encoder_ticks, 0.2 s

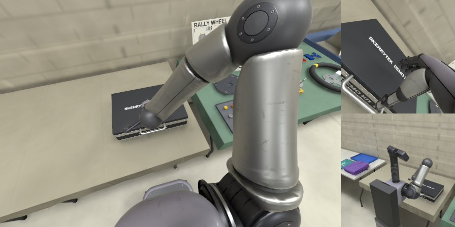R joints 140 8 37 130 56 47 -48, 435 1 179, 11 0 -99, 99 1 11, 81, tips 13 -10 103, 18 88 104, 3 89 105, -10 89 102. Torso joints 745. Base. Head -14 57. Camera 118 -18 664, 52 -13 -84, -25 -97 0
3645,2136,2472,3531,2687,2587,1500,81,13,-10,103,18,88,104,3,89,105,-10,89,102,745,0,0,2048,1885,2699

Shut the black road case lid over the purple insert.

3690,2156,2464,3473,2834,2505,1341,81,13,-11,103,18,89,104,3,89,106,-10,90,102,744,0,0,2048,1885,2699
